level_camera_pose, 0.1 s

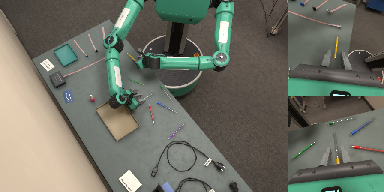R -11 1437 686, 64 65 40, 53 1 -85, 30. L -48 1435 961, -52 65 55, 73 0 69, 30. Camera 1472, 0 90 44, 100 0 0
R497859421564565540553501415030 L488859490448565555573500569030

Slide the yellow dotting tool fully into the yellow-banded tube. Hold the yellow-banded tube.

R500861423564565541554501416030 L487861491
